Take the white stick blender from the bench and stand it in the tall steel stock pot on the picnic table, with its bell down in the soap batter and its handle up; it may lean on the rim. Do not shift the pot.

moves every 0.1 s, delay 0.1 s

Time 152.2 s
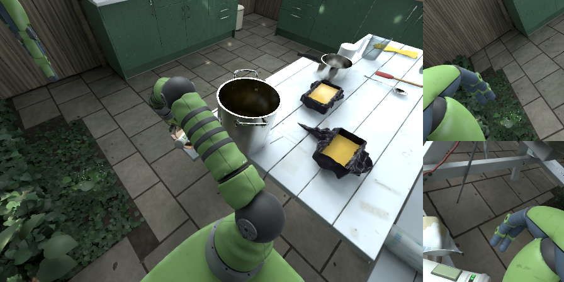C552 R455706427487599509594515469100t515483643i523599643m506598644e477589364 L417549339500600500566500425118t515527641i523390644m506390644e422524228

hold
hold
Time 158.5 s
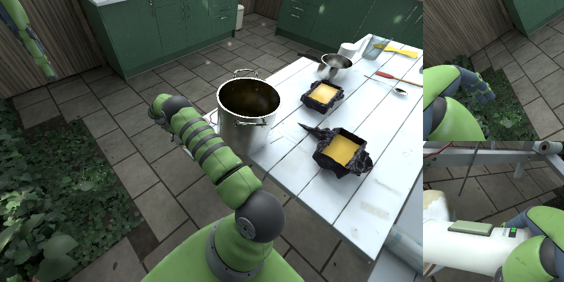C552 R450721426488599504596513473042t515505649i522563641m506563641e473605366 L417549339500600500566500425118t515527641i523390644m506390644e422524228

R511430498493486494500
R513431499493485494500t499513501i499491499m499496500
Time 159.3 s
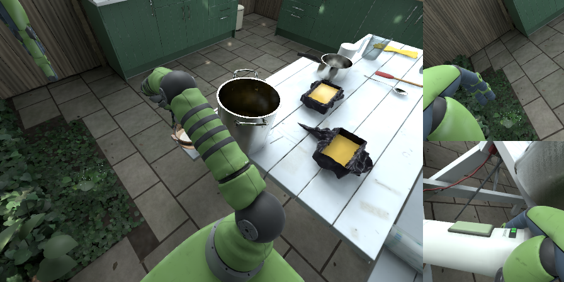C552 R457685425498599488600502498042t514506649i522563641m505563642e478582361 L417549339500600500566500425118t515527641i523390644m506390644e422524228

hold
hold
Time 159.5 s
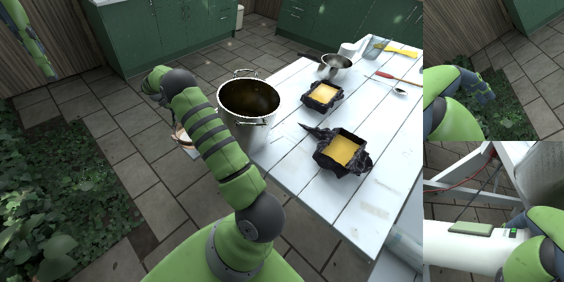C552 R457683425499599487600501500042t514506649i522563641m505563642e478581361 L417549339500600500566500425118t515527641i523390644m506390644e422524228

R500497499502500499500
Rt501512500m500497500
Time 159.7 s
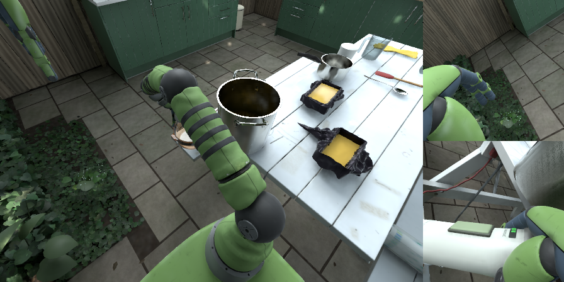C552 R457683425499599487600501500042t514506649i522563641m505563642e478581361 L417549339500600500566500425118t515527641i523390644m506390644e422524228

hold
R500497500i500492499
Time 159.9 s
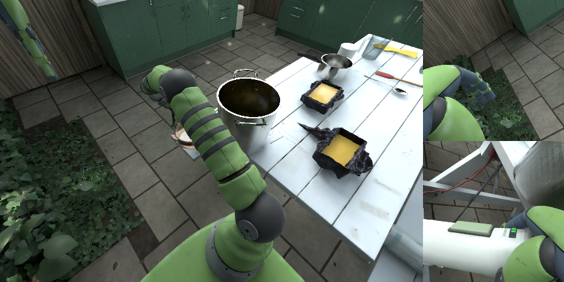C552 R457683425499599487600501500044t514504648i522563641m505563642e478581361 L417549339500600500566500425118t515527641i523390644m506390644e422524228

R502491500501498499500
R504481500500496499500t500515502m500497500e506491501
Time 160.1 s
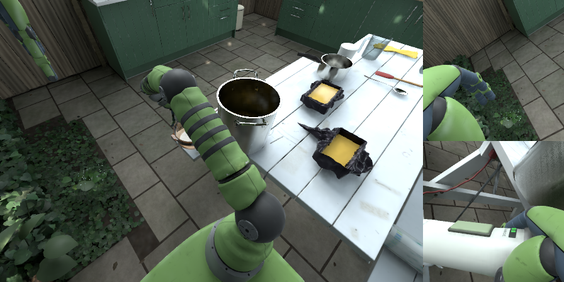C552 R457683425499599488600501500046t514503648i522564642m505564643e478581361 L417549339500600500566500425118t515527641i523390644m506390644e422524228

R508464499498492497500e509482497
R513449499496488496500e512473493
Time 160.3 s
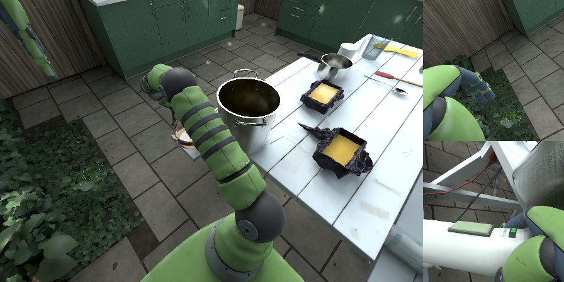C552 R458681425500599487600500502044t514505648i522564642m506564643e478580361 L417549339500600500566500425118t515527641i523390644m506390644e422524228

R517437498495485495500t500513500
R519431498495484495500
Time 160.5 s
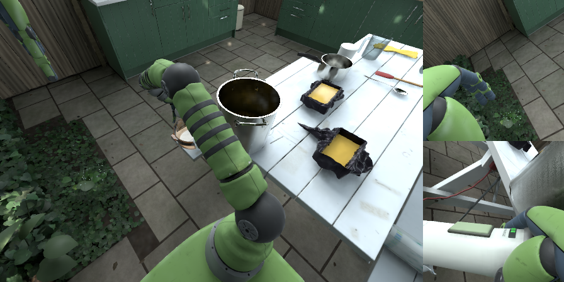C552 R460673425503599484600498509043t514506649i522564642m506564643e480576360 L417549339500600500566500425118t515527641i523390644m506390644e422524228

R521428498495483494500
R523427497495483494500
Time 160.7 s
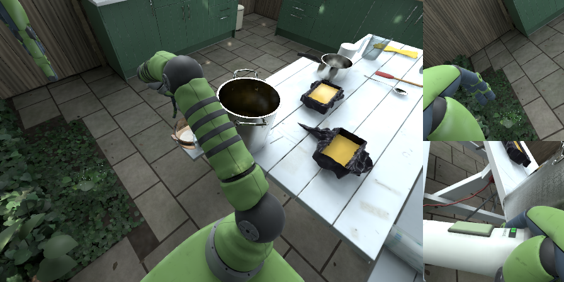C552 R463662425507598481598496518047t513502647i522564642m506565643e483570358 L417549339500600500566500425118t515527641i523390644m506390644e422524228

R523427496495482494500t501515502i500492499
R525427496496483495500
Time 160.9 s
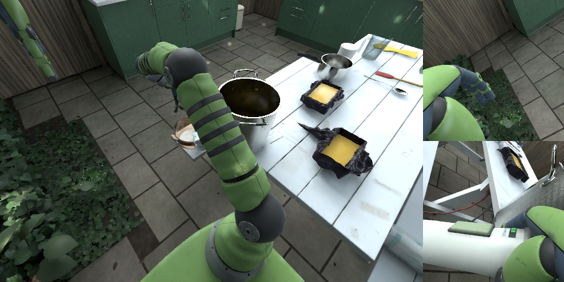C552 R467651424512597479596494527047t513502647i522564642m506565643e485564355 L417549339500600500566500425118t515527641i523390644m506390644e422524228

R525428495496483495500
R527428495497483495500t501514501
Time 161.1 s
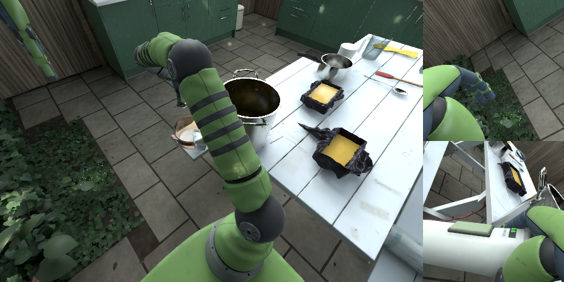C552 R471640424517596478593492536045t514505648i523565642m506565643e489558352 L417549339500600500566500425118t515527641i523390644m506390644e422524228

R527429494497483495500
R528429493497484495500
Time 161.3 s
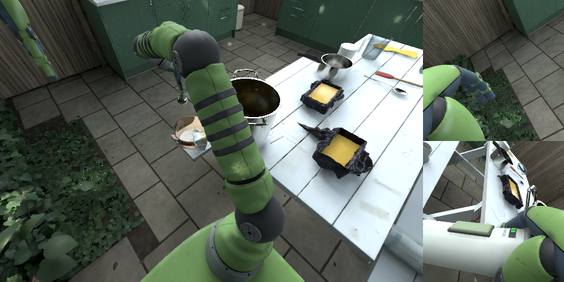C552 R475630423522595477589491545045t514504648i523565643m506565643e493552349 L417549339500600500566500425118t515527641i523390644m506390644e422524228

R529430492498484495500
R530430492498484496500
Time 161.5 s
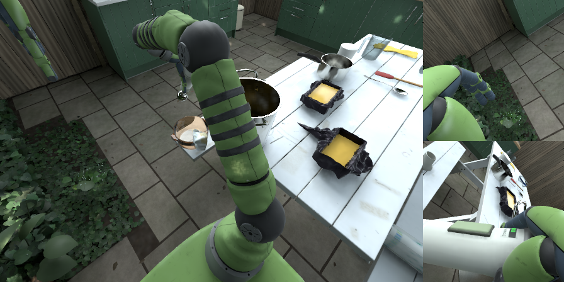C552 R480619422526594477584489553046t514504648i523565643m506565643e497547345 L417549339500600500566500425118t515527641i523390644m506390644e422524228

R531431491499485496500
R532431490499485496500
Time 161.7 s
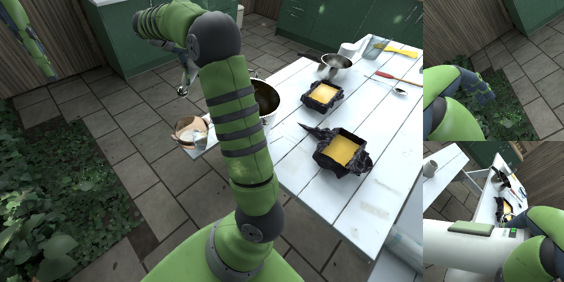C552 R485608421530593479579488560046t514504648i523565643m506565643e502542341 L417549339500600500566500425118t515527641i523390644m506390644e422524228

R533432489499486496500
R534433488499486495500
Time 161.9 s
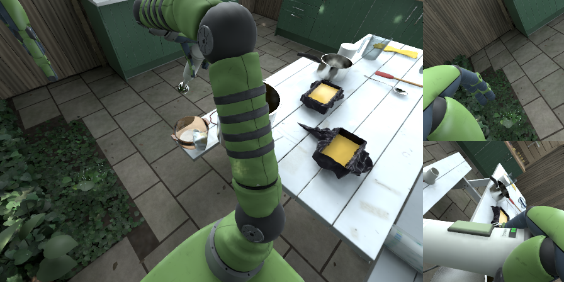C552 R490598420534592480574487566046t514504648i523565643m506565643e508537337 L417549339500600500566500425118t515527641i523390644m506390644e422524228

R536433488499486495500
R537434487499486495500
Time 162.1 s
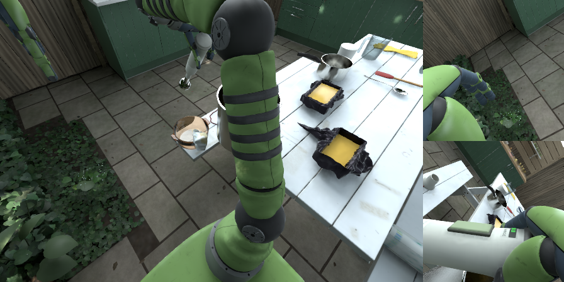C552 R495588419538591482568486572046t514504648i523565643m506565643e514534333 L417549339500600500566500425118t515527641i523390644m506390644e422524228

R538435486499487495500
R539437485498487495500
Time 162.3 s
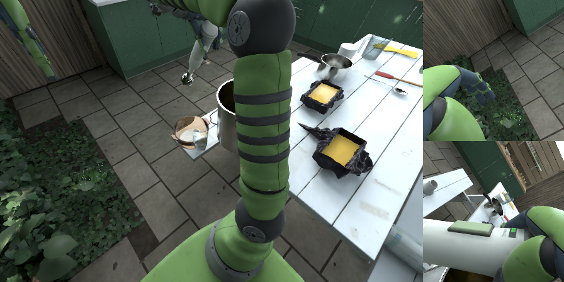C552 R500580418541590484564485576046t514504648i523565643m506565643e520531330 L417549339500600500566500425118t515527641i523390644m506390644e422524228

R540438484498487494500m500497500
R542440483497487492500
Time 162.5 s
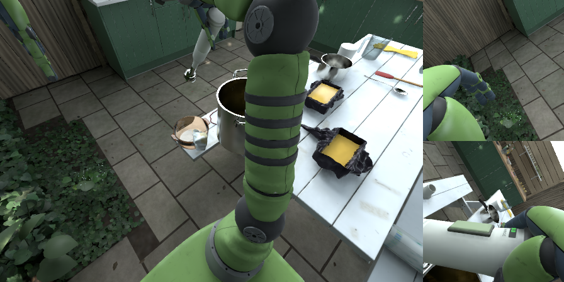C552 R507568415545588486556484581046t514504648i523565643m506565643e526529326 L417549339500600500566500425118t515527641i523390644m506390644e422524229

R544442481496487491500
R545444480495487489500
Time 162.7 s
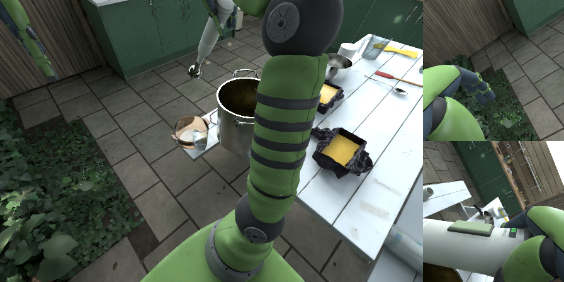C552 R514559413550586488550483585046t514504648i523565643m506565644e532527323 L417549339500600500566500425118t515527641i523390644m506390644e422524229

R546447480493487487500
R546450480491486485500
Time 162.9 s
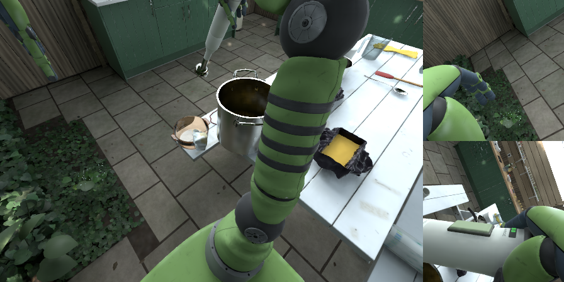C552 R522550410556582489542483589046t514504648i523565643m506565644e538527320 L417549339500600500566500425118t515527641i523390644m506390644e422524229

R545456480490486484500
R542461481489487483500
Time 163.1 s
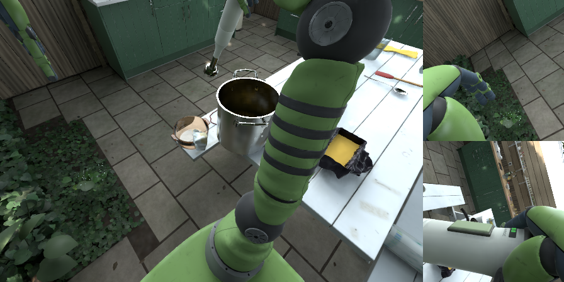C552 R529543408563577489534485593046t514504648i523565643m506565644e543526318 L417549339500600500566500425118t515527641i523390644m506390644e422524229

R539468482489488482500
R534474483489489482500
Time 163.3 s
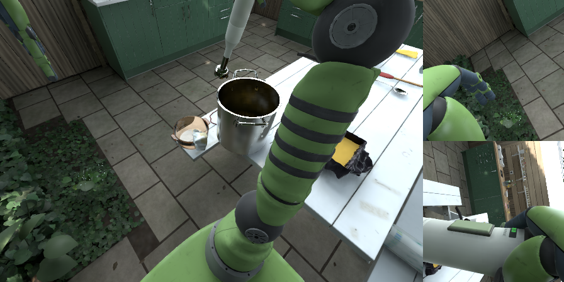C552 R536537405571570490526488596046t514504648i523565643m506565644e548526316 L417549339500600500566500425118t515527641i523390644m506390644e422524229

R528480486490490484500
R522485488491491487500
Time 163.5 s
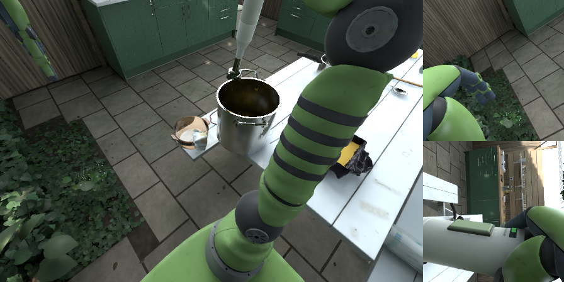C552 R542532403578562490519491598046t514504648i523565643m506565644e552527314 L417549339500600500566500425118t515527641i523390644m506390644e422524229

R516489491493493490500
R511492493495496494500
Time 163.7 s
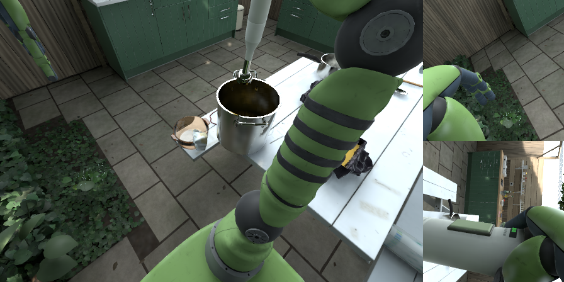C552 R546530401583556491514495599046t514504648i523565643m506565644e555527313 L417549339500600500566500425118t515527641i523390644m506390644e422524229

R505495496497498497500
hold
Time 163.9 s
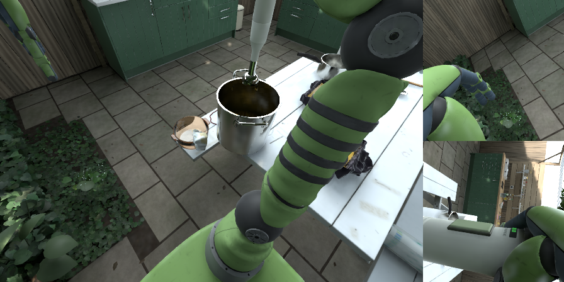C552 R548529401585552492511497599046t515504648i523565643m506565644e557527312 L417549339500600500566500425118t515527641i523390644m506390644e421524229

hold
R500498498
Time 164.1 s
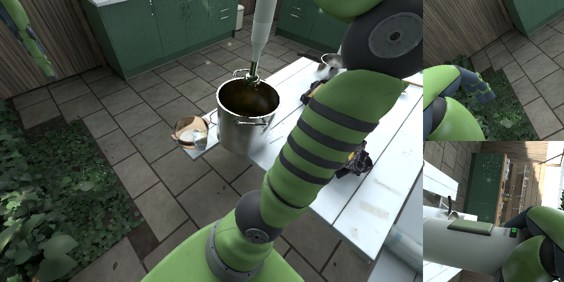C552 R548529401585552491511498599046t515504648i523565643m506565644e558527312 L416549339500600500566500425118t515527641i523390644m506390644e421524229

hold
R500498498500500501500
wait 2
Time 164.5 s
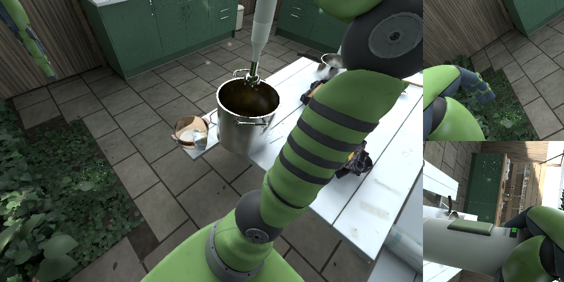C552 R548529400585552491511499599046t515504648i523565643m506565644e558527312 L417549339500600500566500425118t515527641i523390644m506390644e422524229

R500505497
R500515497
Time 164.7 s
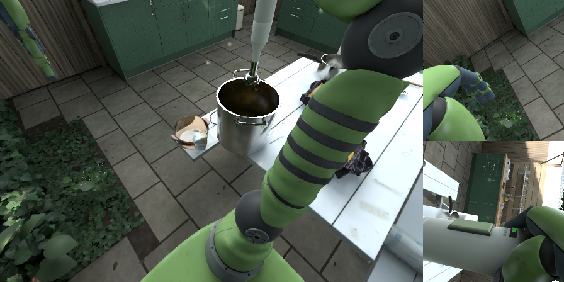C552 R548529401585552491511499599046t515504648i523565643m506565644e557527312 L417549339500600500566500425118t515527641i523390644m506390644e422524229

R500532496501500500500
R499547496
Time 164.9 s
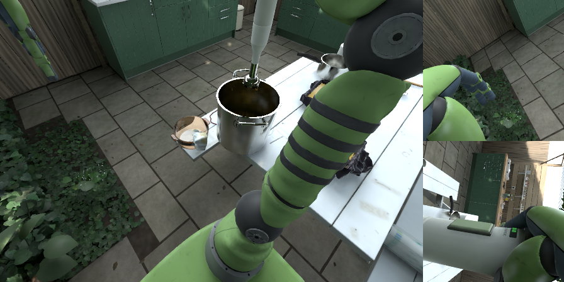C552 R548532400585552491511499599046t515504648i523565643m506565644e558528311 L417549339500600500566500425118t515527641i523390644m506390644e422524229

R499560495
R499567495501500500500
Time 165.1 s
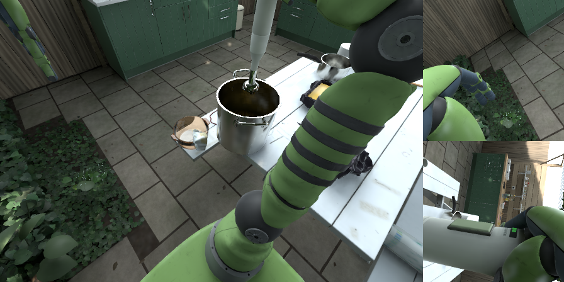C552 R548539400585551492511498599046t515504648i523565643m506565644e560528311 L417549339500600500566500425118t515527641i523390644m506390644e421524229

R499571494502500500500
R499572494
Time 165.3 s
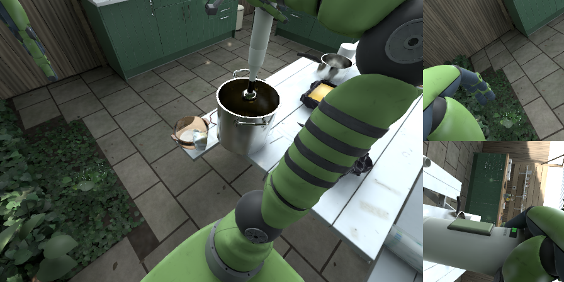C552 R548547400586551492511498599046t515504648i523565643m506565644e562529310 L417549339500600500566500425118t515527641i523390644m506390644e422524229

R499572495
R499572495501500501500
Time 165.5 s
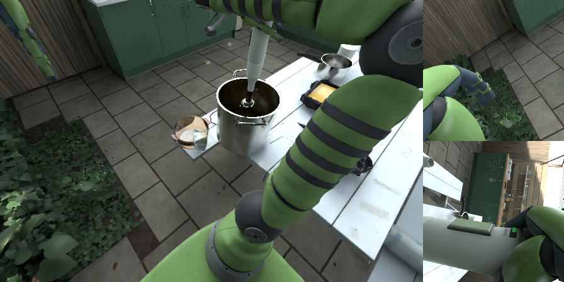C552 R548561399586550492511497599046t515504648i523565643m506565644e563529309 L416549339500600500566500425118t515527641i523390644m506390644e421524229

R499571496
R499570496501500501500
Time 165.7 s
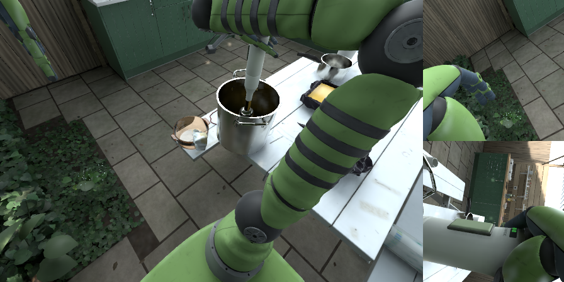C552 R548573399586550492511496599046t515504648i523565643m506565644e563529309 L416549339500600500566500425118t515527641i523390644m506390644e421524229

R500565496
R500560497
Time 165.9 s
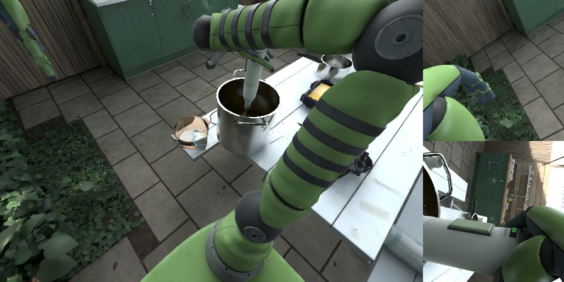C552 R548581399586550493511496599046t515504648i523565643m506565644e561528310 L416549339500600500566500425118t515527641i523390644m506390644e421524229

R500550497
R500541498
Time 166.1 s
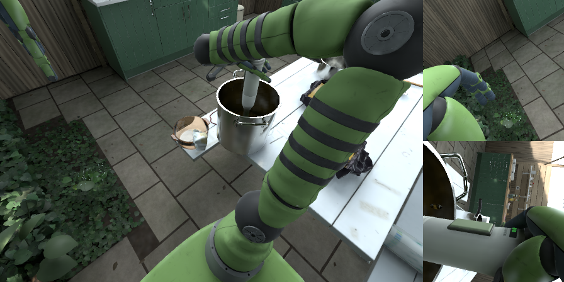C552 R548594398586550493511496599046t515504648i523565643m506565644e559528312 L417549339500600500566500425118t515527641i523390644m506390644e422524229

R500530498
R500519498
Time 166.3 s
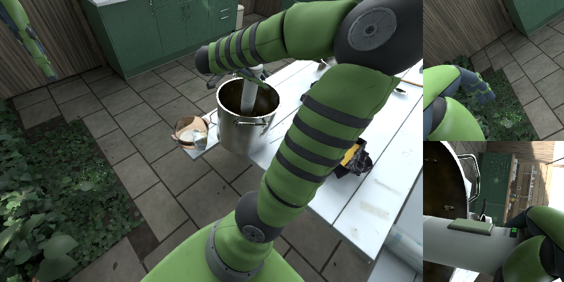C552 R548600398586550492511496599046t515504648i523565643m506565644e556528314 L417549339500600500566500425118t515527641i523390644m506390644e422524229

R499510498
hold
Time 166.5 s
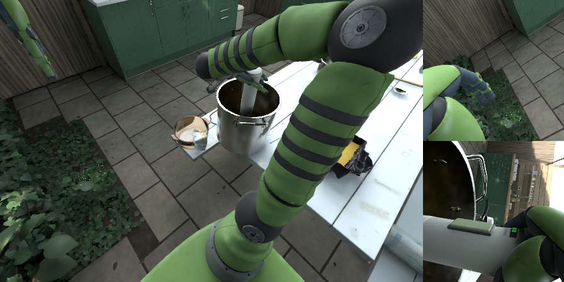C552 R548604398586550493511496599046t515504648i523565643m506565644e554527315 L417549339500600500566500425118t515527641i523390644m506390644e422524229

hold
hold
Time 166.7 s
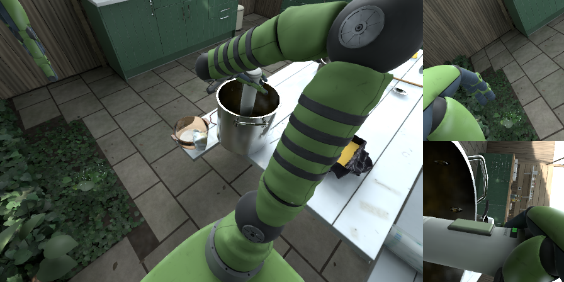C552 R548604398586551493511496599046t514504648i523565643m506565644e554527315 L417549339500600500566500425118t515527641i523390644m506390644e422524229

R501501499
hold
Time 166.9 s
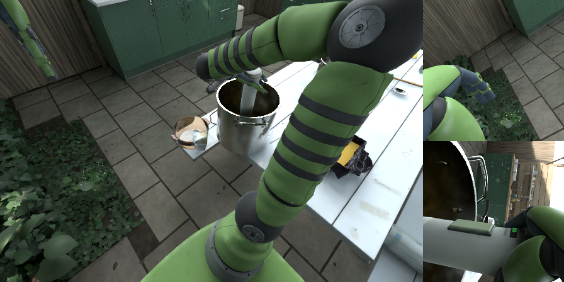C552 R547604398586551493511495599046t514504648i523565643m506565644e554527315 L416549339500600500566500425118t515527641i523390644m506390644e422524229

Rt502511501i499493499m500497500
R501501498t501504501i500498500m500499500
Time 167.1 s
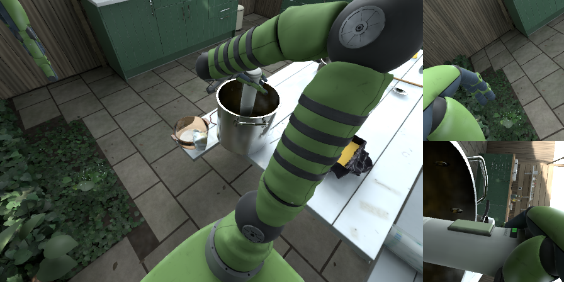C552 R548604399585552493511495599046t514504648i523565643m506565644e554528315 L416549339500600500566500425118t515527641i523390644m506390644e422524229

Rt500499501i500501500m500501500
Rt501505499i500501500m500501500
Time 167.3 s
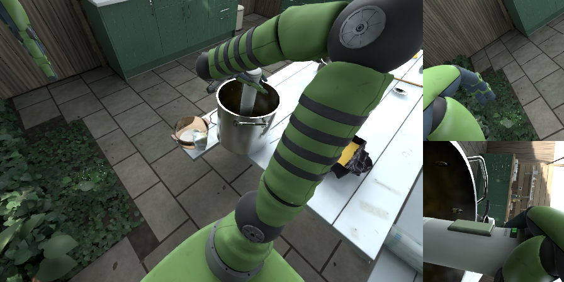C552 R548604399585552493511495599047t514503648i523566643m506566644e554527315 L416549339500600500566500425118t515527641i523390644m506390644e422524229

Rt501502499i500502500m500502500
R501501498499500498500t501500498i500502500m500502500
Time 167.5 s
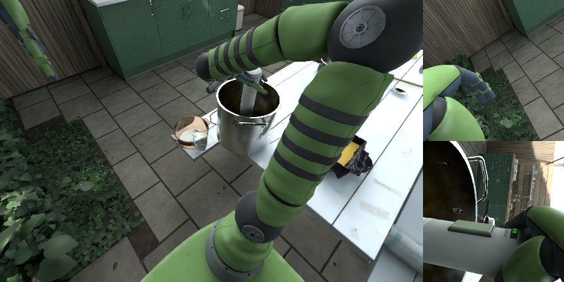C552 R548604399585552493511495599050t513502648i523567643m506568644e554528315 L416549339500600500566500425118t515527641i523390644m506390644e422524229

Rt501496500i500506500m500506499
Rt502483498i500520500m500517499
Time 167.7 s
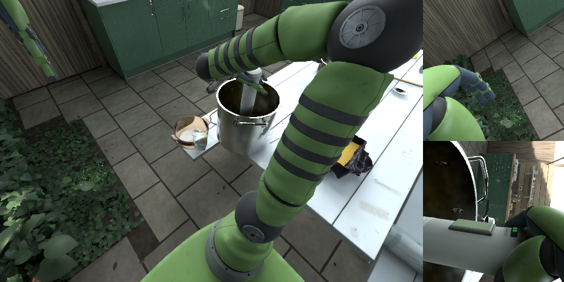C552 R548604399585551493511496599056t513499646i523570643m505571644e554528315 L416549339500600500566500425118t515527641i523390644m506390644e422524229

Rt503471493i500534499m501530498
Rt502476493i499531499m501530499
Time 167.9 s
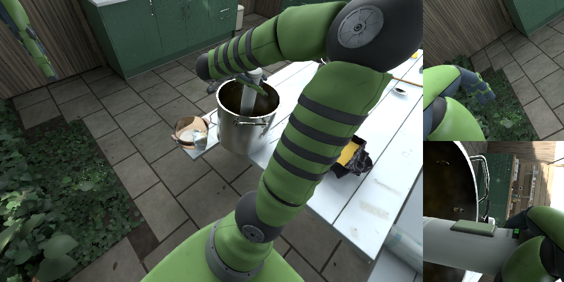C552 R548604398586551493511496599066t514496647i523576643m505576644e554527315 L416549339500600500566500425118t515527641i523390644m506390644e422524229

Rt500487496i500515500 L500499498
Ri500502501m500505500
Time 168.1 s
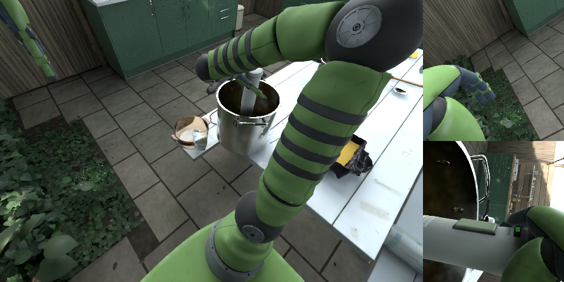C552 R548605398586550492511496599110t516475642i523601643m506598643e553527315 L416549339500600500566500425118t515527641i523390644m506390644e422524229

Ri500497501m500499501
hold
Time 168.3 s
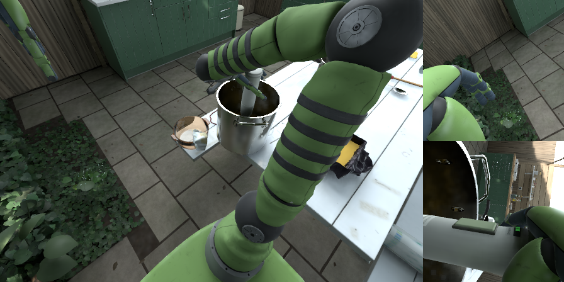C552 R548605398586550492511496599117t515473641i523604643m506605643e553527315 L417549339500600500566500425118t515527641i523390644m506390644e422524229

Rt500501500
Rt500502501m500499500
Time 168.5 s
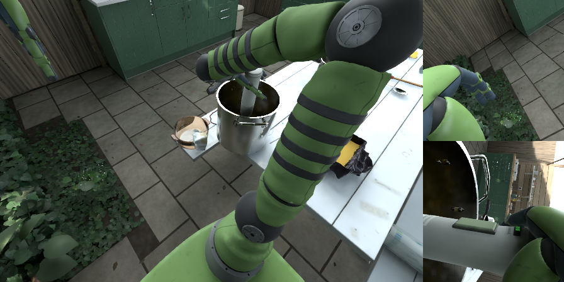C552 R548605398586550492511496599116t515472641i523603644m506603644e553527315 L416549339500600500566500425118t515527641i523390644m506390644e422524229

R499498499t500503501
R497497500t500503501
